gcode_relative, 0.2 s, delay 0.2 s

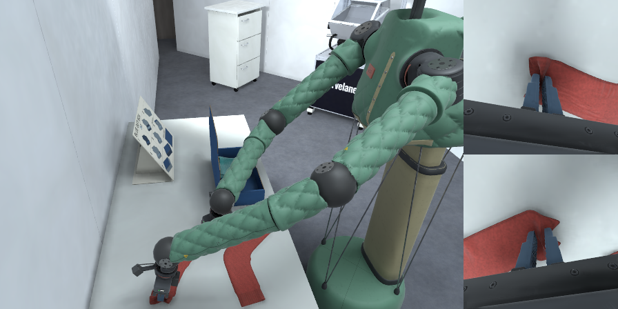R 812 218 16, 13 -26 -96, -90 -43 0, 14. L 1008 472 16, 20 -3 -98, -16 -99 0, 7. Base. Camera 884 1196 1013, -12 -83 -55, -99 14 0

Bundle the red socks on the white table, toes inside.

T1 G91 G1 X0.4 Y0.0 Z8.8 A0.0 B-0.1 C1.0 S0.7
T2 G91 G1 X0.3 Y0.7 Z10.7 A-0.1 B0.1 C1.0 S1.8
